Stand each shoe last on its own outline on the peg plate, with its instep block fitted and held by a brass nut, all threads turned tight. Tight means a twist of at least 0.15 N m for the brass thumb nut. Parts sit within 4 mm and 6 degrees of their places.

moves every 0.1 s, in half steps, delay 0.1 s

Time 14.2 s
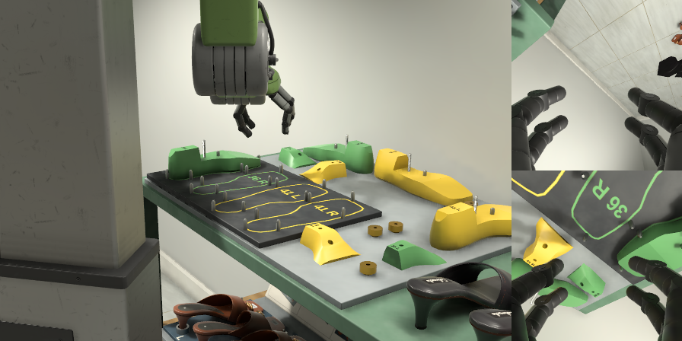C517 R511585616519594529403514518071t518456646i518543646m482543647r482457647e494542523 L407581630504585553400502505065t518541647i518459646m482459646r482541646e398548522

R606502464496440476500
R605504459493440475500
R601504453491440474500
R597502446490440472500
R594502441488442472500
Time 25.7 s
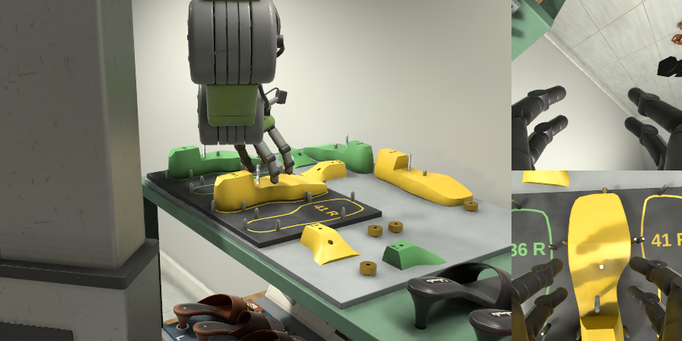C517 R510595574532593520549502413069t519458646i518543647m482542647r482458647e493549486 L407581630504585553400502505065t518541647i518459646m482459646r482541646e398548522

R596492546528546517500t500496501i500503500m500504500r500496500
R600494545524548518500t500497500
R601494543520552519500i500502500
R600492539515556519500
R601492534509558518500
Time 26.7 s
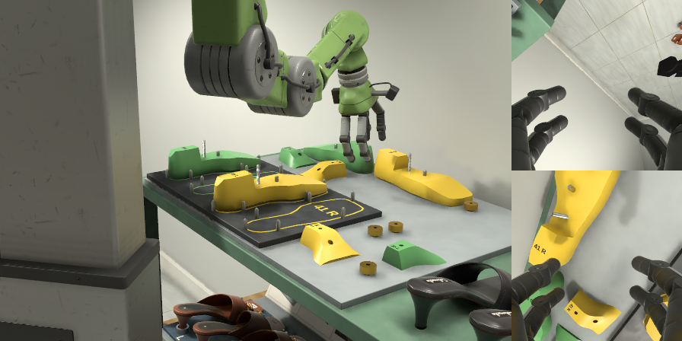C517 R564591596525596516448527419076t519454646i518545647m482546647r482454647e513544518 L407581630504585553400502505065t518541647i518459646m482459646r482541646e398548522

R590492517487564504500
R576492512487556499500
R545492506491536496500
R515492500
hold
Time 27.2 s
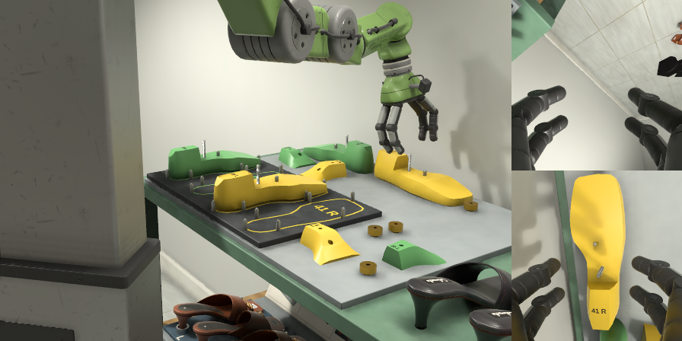C517 R586590599523597493413517454076t519454646i518545647m482546647r482454647e530526538 L407581630504585553400502505065t518541647i518459646m482459646r482541646e398548522

hold
R497498497500500500500
R498500499
R498510501
R498536499
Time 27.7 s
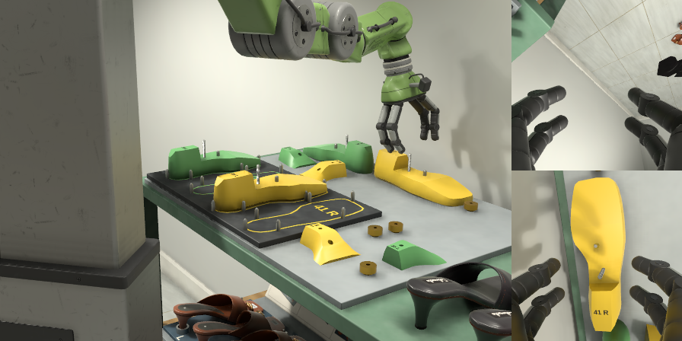C517 R586589599524597492413517454076t519454646i518545647m482546647r482454647e530525538 L407581630504585553400502505065t518541647i518459646m482459646r482541646e398548522

R498560499
R498572499
R497570497
R499554496
R499534498
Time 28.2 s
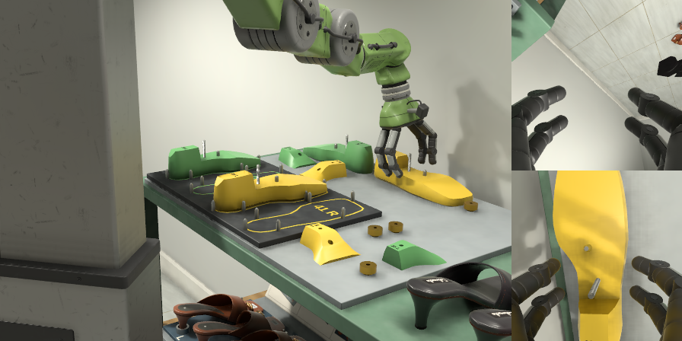C517 R586605599523597491413517454076t519454646i518545647m482546647r482454647e531528540 L407581630504585553400502505065t518541647i518459646m482459646r482541646e398548522

R498512499
hold
R497500497
R497500497500500500500t500505500i500496500m500496500r500504500
Rt500510500i500490500m500490500r500510500
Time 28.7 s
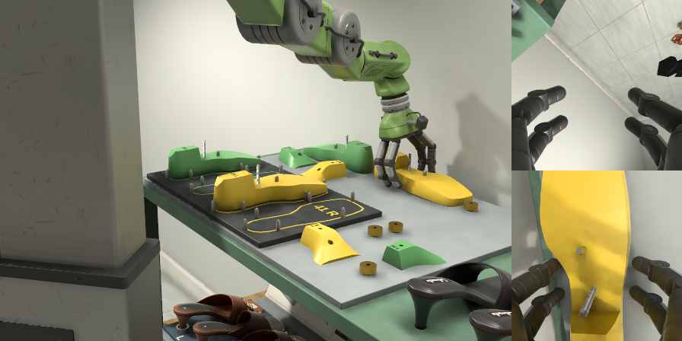C517 R586609599523597492413517454076t519454646i518545647m482545647r482454647e532528541 L407581630504585553400502505065t518541647i518459646m482459646r482541646e398548522

Rt500512500i500488500m500488500r500512500
Rt500499500i500488500m500488500r500512500
Ri500501500m500497500r500512500
Rt500501500i500499500m500499500r500504500
Rt500515498i500483497m500484496r500517496
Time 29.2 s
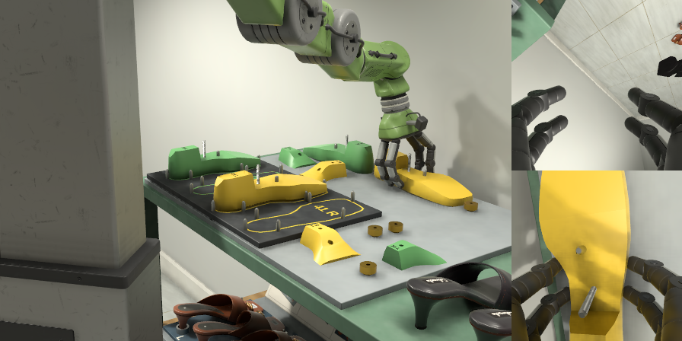C517 R586609599523597492413517454068t519456647i518539647m482536647r482465647e532528541 L407581630504585553400502505065t518541647i518459646m482459646r482541646e398548522

Rt500530494i500461488m500462487r500537486
R499498496t500541487i500445475m500446474r500552473
hold
hold
Ri500447476m500448475
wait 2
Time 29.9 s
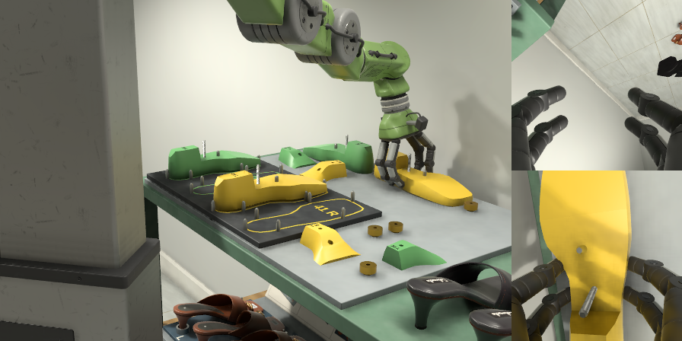C517 R586610599523597492413517454062t518460646i518538646m482535646r482467646e532528541 L407581630504585553400502505065t518541647i518459646m482459646r482541646e398548522

R497468497
R495436497502496499500
R485402500502486499500
R468388496500472500500
R445396496500452500500
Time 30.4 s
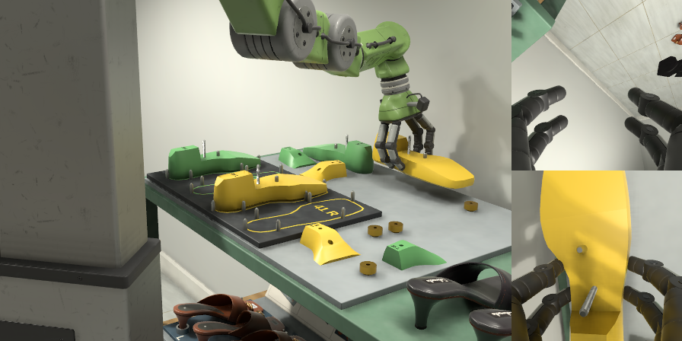C517 R584596599523597494416517448062t518460646i518538646m482535646r482467646e529530537 L407581630504585553400502505065t518541647i518459646m482459646r482541646e398549522

R427422497500436500500
R419450500500426500500
R421470499498424499500
R423484498498424499500
R423492498500424500500
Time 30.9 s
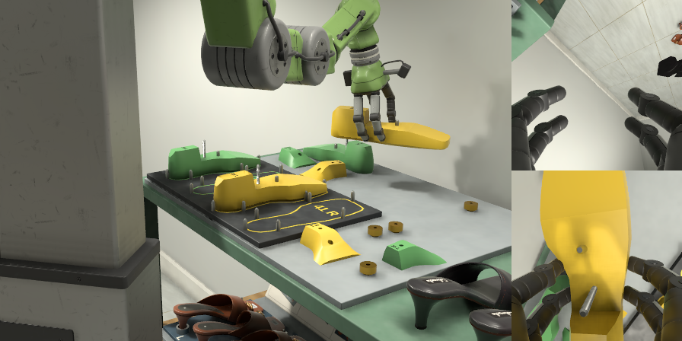C517 R566583599523597508462517409062t518460646i518538646m482535646r482467646e518534527 L407581630504585553400502505065t518541647i518459646m482459646r482541646e398548522

R420494497501424502500
R420494497500424500500
R421492499500424500500
R421494499500424500500
R423494498500426500500
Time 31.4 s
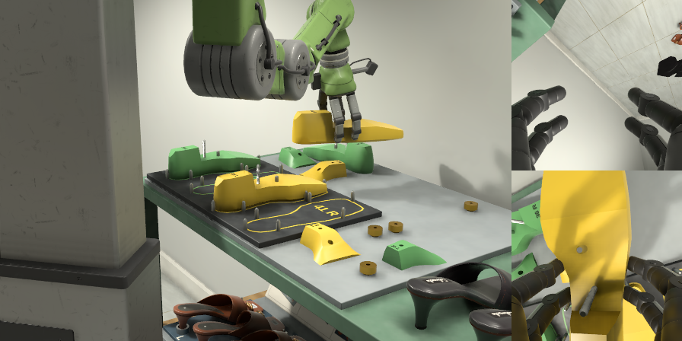C517 R545583600512597521530516406062t518460646i518538646m482535646r482467646e509539517 L407581630504585553400502505065t518541647i518459646m482459646r482541646e398548522

R423496498500426500500
R425494498501426502500
R423496498501426502500
R425494498502426499500
R425496498502424499500
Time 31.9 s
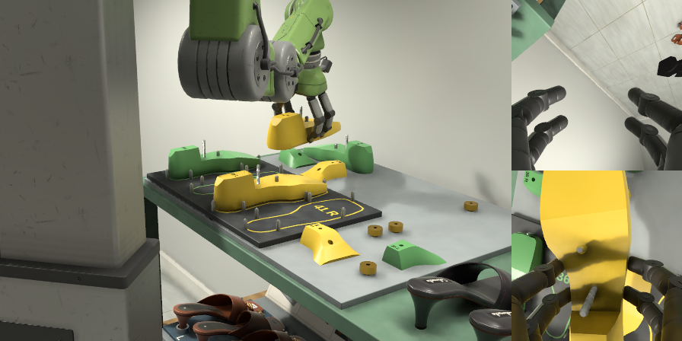C517 R524583600496597524583516446062t518460646i518538646m482535646r482467646e504539513 L407581630504585553400502505065t518541647i518459646m482459646r482541646e398548522

R425494498501426502500
R423496498501426502500
R427496499500428500500
R435496499500434500500
R460494499502460501500
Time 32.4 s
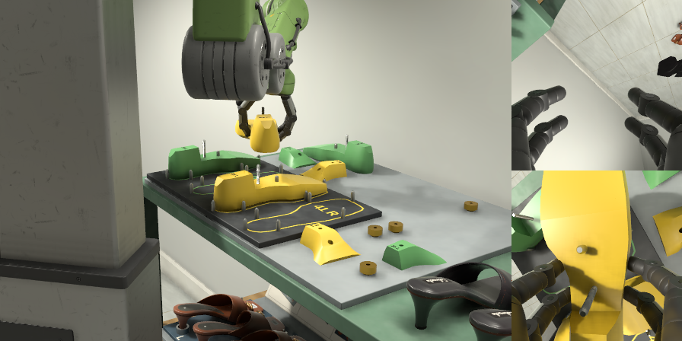C517 R504583600482597516598516511062t518460646i518538646m482535646r482467646e500536515 L407581630504585553400502505065t518541647i518459646m482459646r482541646e398548522

R485494498
Re502474501
hold
hold
R501496496500500500500
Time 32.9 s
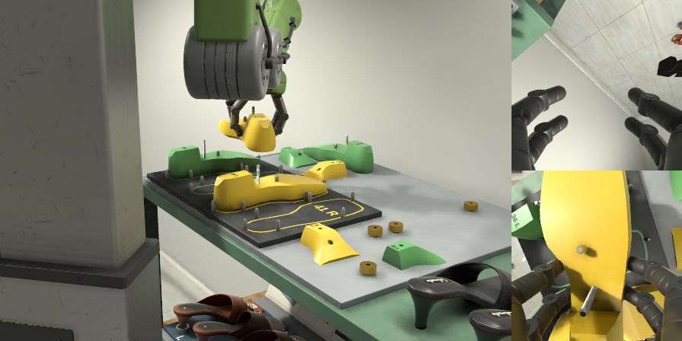C517 R500583601480597514596516523062t518460646i518538646m482535646r482467646e499534516 L407581630504585553400502505065t518541647i518459646m482459646r482541646e398548522

B500502496
B501507489
B502512481
B503517473
B504521465
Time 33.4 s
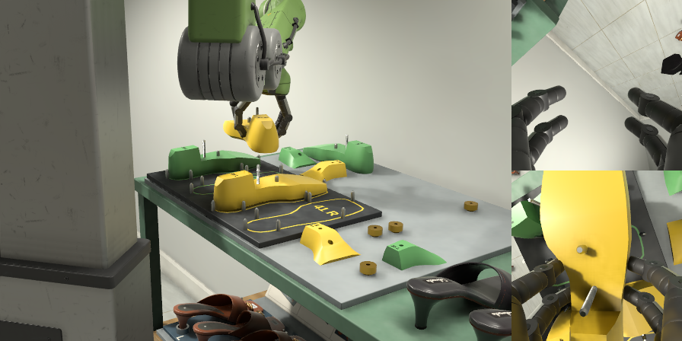C517 R503583599481597515597516519062t518460646i518538646m482535646r482467646e498534515 L410581632506585553400502509065t518541647i518459646m482459646r482541646e397548524

B505526458
B506530452
B506534445
B507537439
B508540434
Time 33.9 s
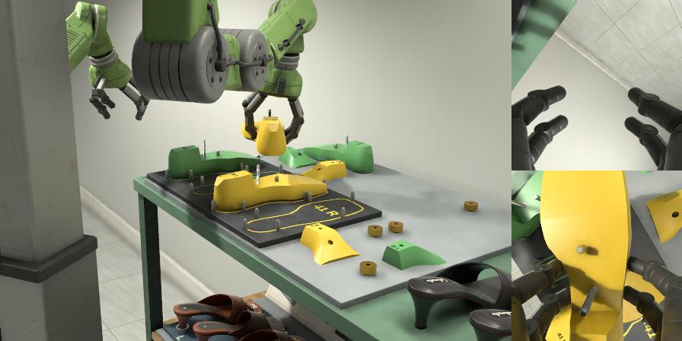C517 R510583593484597518599516501062t518460646i518538646m482535646r482467646e492534512 L425581642516585551404502527065t518541647i518459646m482459646r482541646e393548537

B509543429
R498496501 B510546425
B511548421
B511550419
B511551417
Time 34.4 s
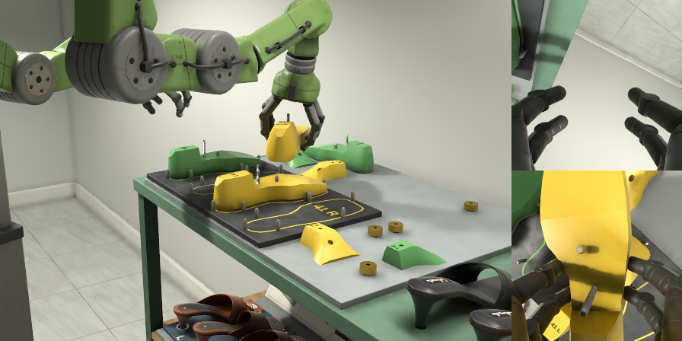C517 R519583581489597522595516474062t518460646i518538646m482535646r482467646e480534508 L451581652529585545415502552065t518541647i518459646m482459646r482541646e392548559

B512551416
B512551416
B511551416
B511550417
B511549419
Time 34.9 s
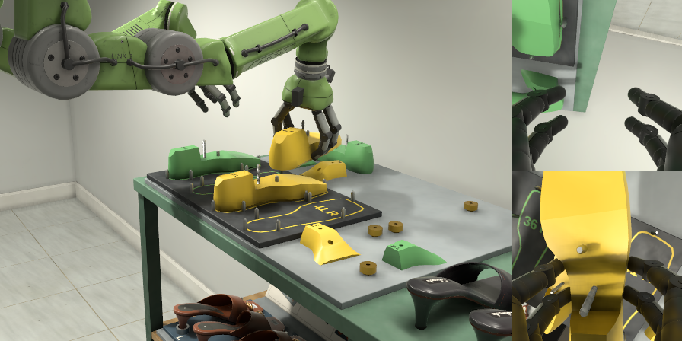C517 R525583566497597524583516446062t518460646i518538646m482535646r482467646e465534508 L482581654541585534435502576065t518541647i518459646m482459646r482541646e397548583

B511548421
B510546425
B509543429
B508540434
B507537439
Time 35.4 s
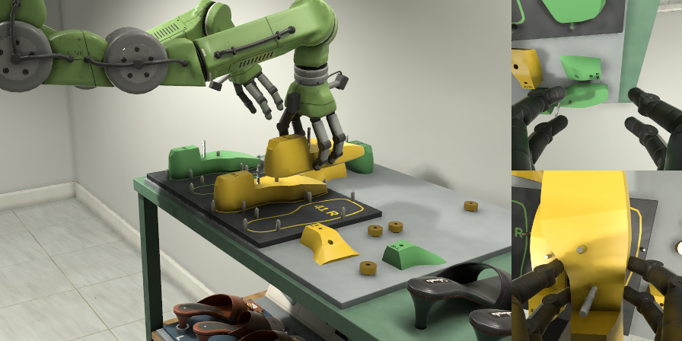C517 R527583550503597524564516425062t518460646i518538646m482535646r482467646e453534512 L510581647549585521459502591065t518541647i518459646m482459646r482541646e409548603

Ri499447475m499448475r499550475 B507533446
B506529452
B505525459
B503521466
B503517473
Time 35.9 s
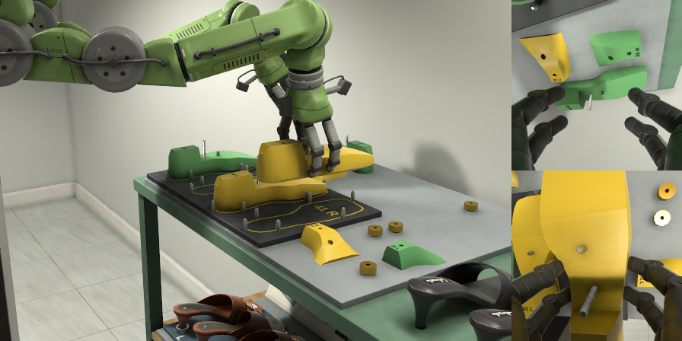C517 R525583540508597523550516415062t518460646i518538646m482535646r482467646e445534516 L526581638552585511476502597065t518541647i518459646m482459646r482541646e420548614

B502512481
B501507489
hold
hold
hold
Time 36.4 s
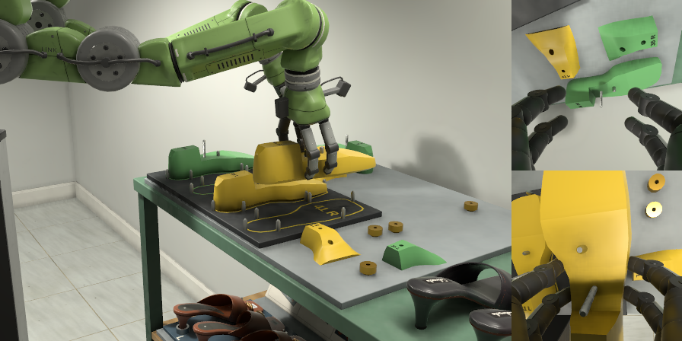C517 R525583538509597523545516412062t518460646i518538646m482535646r482467646e442534518 L530581636552585509481502598065t518541647i518459646m482459646r482541646e424548618

hold
hold
hold
R492518508
R485540514501498498500
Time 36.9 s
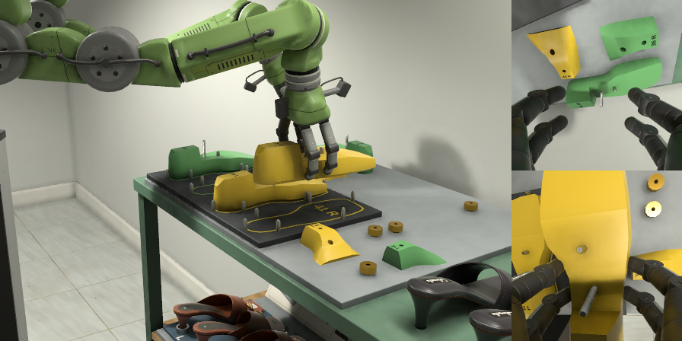C517 R525583538509597523545516412062t518460646i518538646m482535646r482467646e443534518 L530581636552585509481502598065t518541647i518459646m482459646r482541646e424548617

R482554517
R483552519
R484548517
R487540512501498498500
R491528507
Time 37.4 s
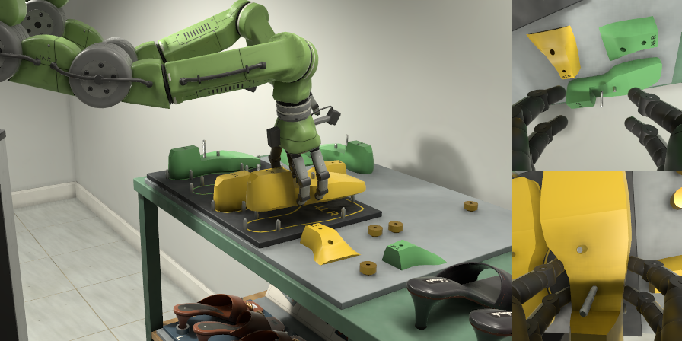C517 R521598543509597523546516413062t518460646i518538646m482535646r482467646e439541519 L530581635552585509481502598065t518541647i518459646m482459646r482541646e424548617

R496518501
R498514499
R498514499
R498514499
R498514499
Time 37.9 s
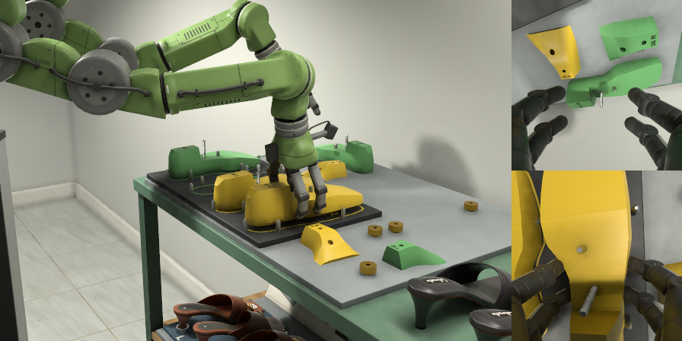C517 R521605543510597523547516413062t518460646i518538646m482535646r482467646e438544519 L530581636552585509481502598065t518541647i518459646m482459646r482541646e424548618

R498508499
hold
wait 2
R498498501500500500500t500530492i499457485m499458484r499540484
Rt500510498i500484497m500485497r500515497
Rt500499500i500501500m500500501r500500501
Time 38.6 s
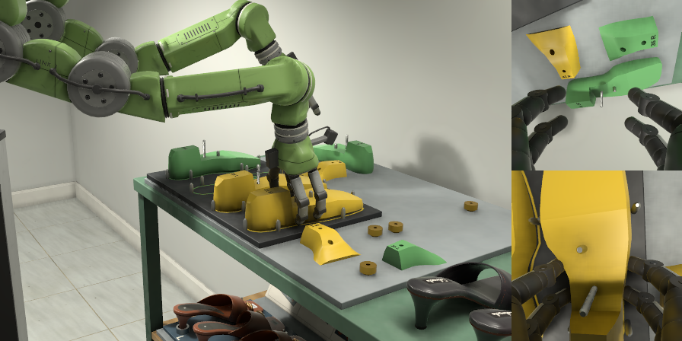C517 R521607543510597523547516413062t518460646i518538646m482535646r482467646e438545519 L530581636552585509481502598065t518541647i518459646m482459646r482541646e424548618

Rt500499500i500501500m500501500r500499500
Rt500499500i500501500m500501500r500499500
Rt500498500i500501500m500501500r500498500
Ri500501500m500501500r500498500
Ri500501500m500501500
hold
Rt500502500
R498494499m500503500r500496500 L498498499502502501500
R498474499r500495500 L501502496510518506500
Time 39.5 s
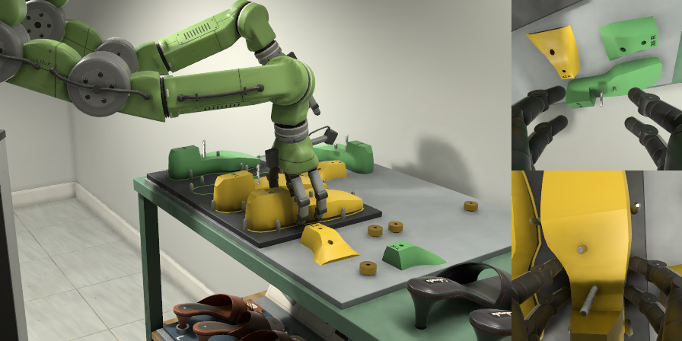C517 R521606543510597523547516413069t518457646i518542646m482539647r482463647e438545519 L530581636552585509481502598065t518541647i518459646m482459646r482541646e424548618

R499450496500504500500 L506508492520538511500
R503428487498516499500 L513512488530558517500
R506416476497530497500 L517514485537574521500
R511422456498554494500 L516516483540582524500
R516434438501576489500t500501501i500499500m500499500r500501500 L516518483540586524500
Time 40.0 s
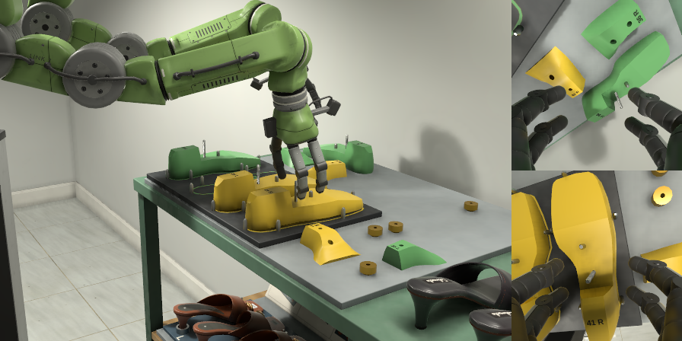C517 R522590539516597520533514407068t518458646i518542646m482541647r482459647e436541519 L533584633544590507530478593065t518541647i518459646m482459646r482541646e430546618

R519446426505588486500 L516516483535588523500
R522454421508590485500 L516516483531590523500
R523460419514592484500 L516518483529590523500
R524460421518592483500 L518520483527592522500
R522462423524590483500e497508488 L518518483522592521500e549464499
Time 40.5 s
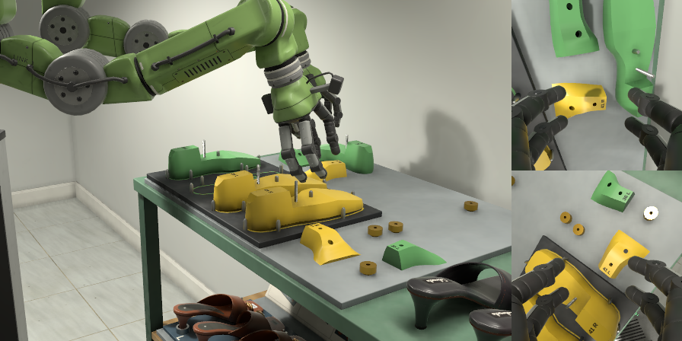C517 R529577519539592506457524413067t518459647i518541646m482541647r482459647e431543515 L538590628529596506591471531065t518541647i518459646m482459646r482541646e442539618

R523462425526584482500e501506487 L519516485520594521500e551462498
R517466435524572483500e503506489 L517518485518594520500e554464500
R513474449519556485500e502504493 L516518483514594521500e553474498
R507484471510532491500e501498498 L516516483512592520500e555482497
R500494492503510497500e504500499 L515516486507588517500
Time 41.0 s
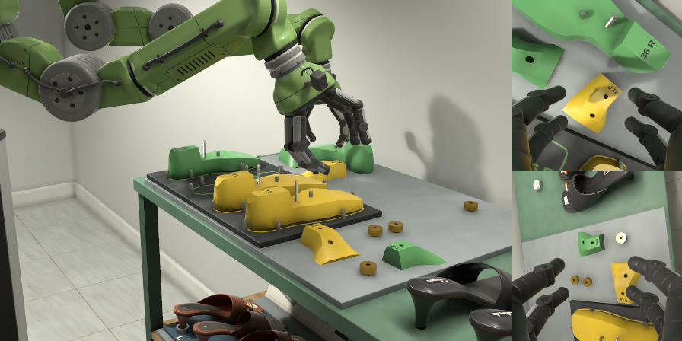C517 R534568501552585494420547463067t518459647i518541646m482541647r482459647e430545513 L543595624513599504584491446065t518541647i518459646m482459646r482541646e456530617

L512512490504572513500
R498498501 L509508493503552510500
L503502495501528504500
hold
hold
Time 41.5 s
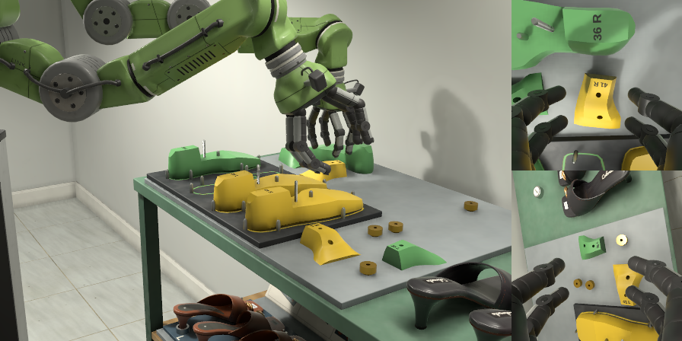C517 R534568501553585494420547464067t518459647i518541646m482541647r482459647e430545512 L545598621504600503548500412065t518541647i518459646m482459646r482541646e466525616

hold
L496500501500500500500
hold
L498510501
Re504498499 L498526499e504522499
